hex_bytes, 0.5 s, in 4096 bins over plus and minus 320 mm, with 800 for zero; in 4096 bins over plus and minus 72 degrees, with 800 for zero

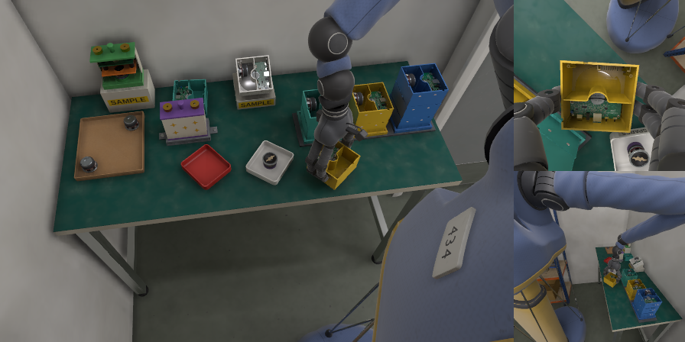R 190 912 593, 11 99 -10, -68 0 -73, 95, tips 0 -61 177, 15 56 178, -15 56 178. Base. Camera 980, -1 85 52, 100 1 0

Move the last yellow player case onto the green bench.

80D7CF88C8028047F4797800800800800800800800800800800800800
